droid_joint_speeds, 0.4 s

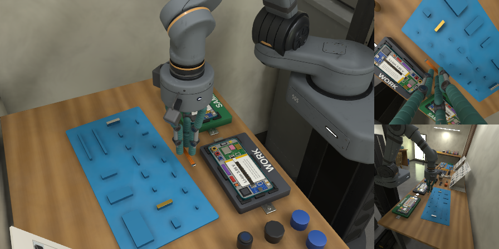R joints 45 -66 16 118 -14 54 95, 460 -3 59, 1 0 -100, 100 2 1, 15. Torso joints 625. Base. Camera 698 519 648, -31 -67 -67, -91 42 0

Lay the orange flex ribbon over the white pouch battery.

[-0.24, -0.56, -0.38, 0.59, 0.09, -0.25, 0.92, 0.90, 0.000, 0.000, 0.000, 0.000]
